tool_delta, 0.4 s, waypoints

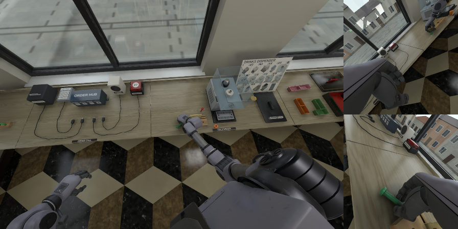R 80 927 314, 0 100 0, -67 0 75, 17, tips 15 29 124, 22 60 125, 5 62 125, -11 40 66, -27 38 59. L -451 694 -90, 0 100 0, -18 0 -98, 31, tips 15 -24 124, 22 -69 126, 5 -69 125, -13 -70 122, -33 -70 110. Base. Camera 942, 0 92 39, 100 0 0

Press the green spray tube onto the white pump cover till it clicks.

R500500500500500502488t501504500i499493500m500492501r500501500l500500500 L499500500500500500499t500500500i500501500r500500500l500500500 B500501500
